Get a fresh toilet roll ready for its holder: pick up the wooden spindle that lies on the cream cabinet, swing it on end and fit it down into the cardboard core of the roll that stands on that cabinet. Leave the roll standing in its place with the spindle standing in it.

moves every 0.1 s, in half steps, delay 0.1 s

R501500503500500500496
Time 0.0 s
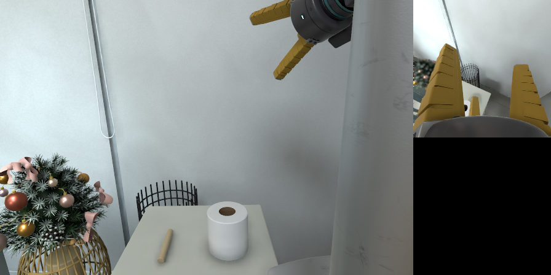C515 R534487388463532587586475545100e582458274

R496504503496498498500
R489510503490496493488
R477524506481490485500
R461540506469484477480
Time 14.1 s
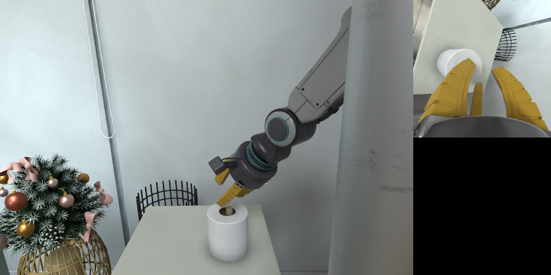C515 R506567384459575551452434558043e563479314

R539450455481500485540
R546458447481500485538
R549466445484500487536
R548476448488500489500
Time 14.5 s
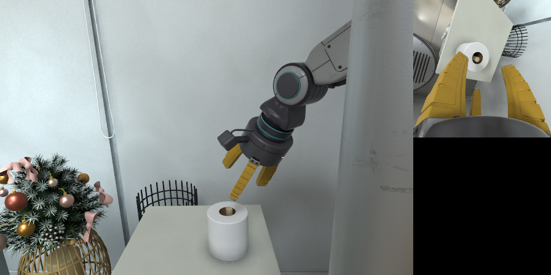C515 R515556374467585541446448566076e573479303

R542484454490500493500
R531492467
R519498481496500498500
R511500492
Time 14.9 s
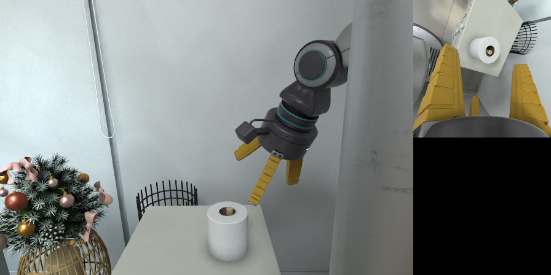C515 R522553365471588537444453568100e580481294

hold
hold
hold
hold
R501500503
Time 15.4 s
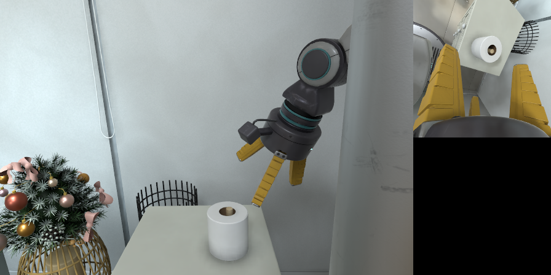C515 R523553364471589536444454569100e581482293

hold
R500500504
hold
hold
R502500501
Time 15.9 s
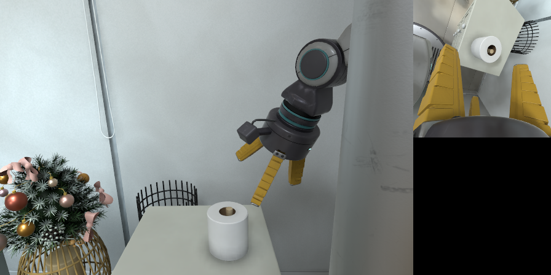C515 R522553365471589536444454569100e581481293

hold
hold
hold
hold
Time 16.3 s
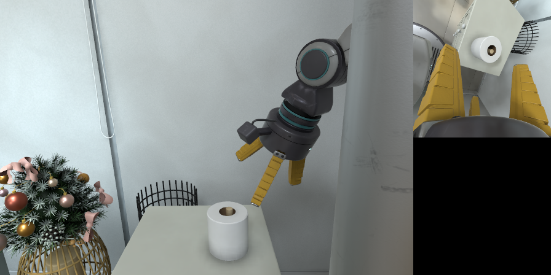C515 R522553365471589536444454569100e581482293

hold
hold
hold
hold
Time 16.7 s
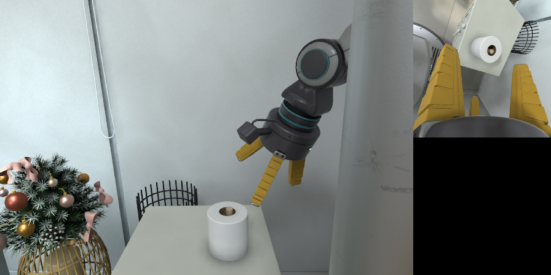C515 R522553365471589536444454569100e581482293

done
